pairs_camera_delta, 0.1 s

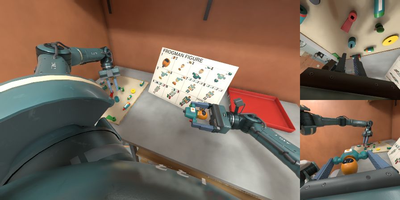R 181 56 474, -98 -18 12, 21 -68 70, 102. L -215 -62 697, 20 94 26, 92 -27 28, 24. Base. Head 47 44. Camera 527, 0 -72 -69

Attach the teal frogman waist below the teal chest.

R: position x=+0 y=+0 z=+0 rotation rx=+0.0 ry=-0.1 rz=+0.0 grip=-10 | L: position x=+0 y=+4 z=+4 rotation rx=+0.3 ry=+0.1 rz=+0.3 | base forward=+0 left=+0 turn_left=+0.0
